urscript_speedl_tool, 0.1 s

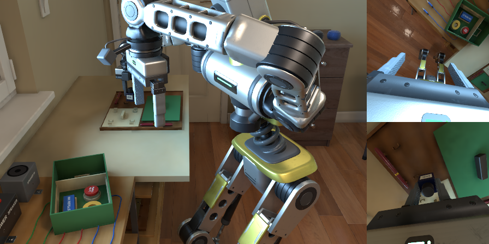R -243 630 1495, 0 100 0, 96 0 -27, 37. L -78 330 696, 0 100 0, -43 0 90, 110. Base. Camera 698, -1 46 89, 100 2 0

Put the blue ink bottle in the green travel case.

speedl(in_tool([-0.154, 0.016, -0.151, 0.01, -0.01, -0.18]), a=5) # right
rq_move(192) # right
speedl(in_tool([0.000, 0.000, 0.000, 0.00, 0.00, 0.00]), a=5) # left
rq_move(0) # left
set_base([0.000, 0.000, 0.00])
